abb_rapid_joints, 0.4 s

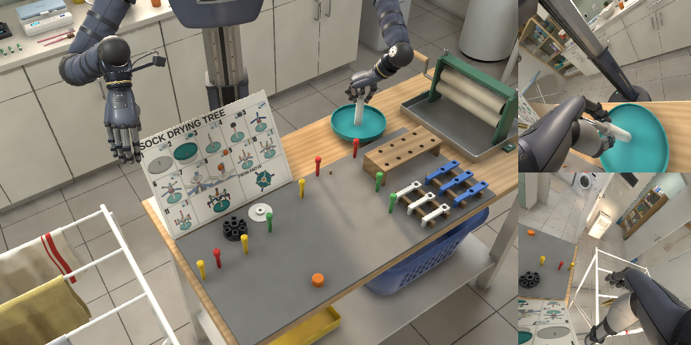R joints 35 38 -25 115 33 -94 35, 546 -240 1195, 0 0 -100, 100 0 0, 96, tips 15 -12 123, 21 106 124, 4 106 125, -13 107 122, -28 104 102. L joints -39 59 16 101 92 -89 -123, 205 435 987, 0 0 -100, 47 88 0, 20, tips 16 -29 124, 24 -64 126, 6 -64 125, -10 -43 56, -22 -42 51. Torso joints 936. Base. Camera 1489 -6 1984, -71 5 -71, 12 99 -5
T_ROB_R: MoveAbsJ [34.7,38.3,-25.0,115.5,33.0,-94.0,34.6], vmax, fine, tool0;
T_ROB_R: g_MoveTo 96.0;
T_ROB_R: Set_thumb [15.0,-12.1,123.1];
T_ROB_R: Set_index [21.1,105.7,124.2];
T_ROB_R: Set_middle [4.0,106.3,125.3];
T_ROB_R: Set_ring [-12.5,106.7,121.6];
T_ROB_R: Set_little [-28.2,104.4,102.2];
T_ROB_L: MoveAbsJ [-39.5,58.9,16.3,101.3,92.3,-89.1,-122.6], vmax, fine, tool0;
T_ROB_L: g_MoveTo 19.9;
T_ROB_L: Set_thumb [16.3,-29.3,124.1];
T_ROB_L: Set_index [24.3,-64.0,125.6];
T_ROB_L: Set_middle [6.1,-64.3,125.1];
T_ROB_L: Set_ring [-9.9,-43.0,56.0];
T_ROB_L: Set_little [-21.9,-41.7,51.1];
Set_torso [936.0];
Set_base [0.0,0.0,0.0];

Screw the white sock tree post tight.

T_ROB_R: MoveAbsJ [34.6,38.4,-24.9,115.7,33.1,-94.0,34.7], vmax, fine, tool0;
T_ROB_R: Set_thumb [14.9,-12.0,123.1];
T_ROB_R: Set_index [21.1,105.6,124.3];
T_ROB_R: Set_ring [-12.6,106.7,121.6];
T_ROB_L: MoveAbsJ [-46.2,50.0,27.6,103.1,93.3,-82.3,-107.1], vmax, fine, tool0;
T_ROB_L: g_MoveTo 30.4;
T_ROB_L: Set_thumb [15.8,-23.9,124.1];
T_ROB_L: Set_index [23.3,-70.8,125.8];
T_ROB_L: Set_middle [6.1,-69.7,125.2];
T_ROB_L: Set_ring [-10.0,-43.1,57.3];
T_ROB_L: Set_little [-21.7,-41.7,52.7];
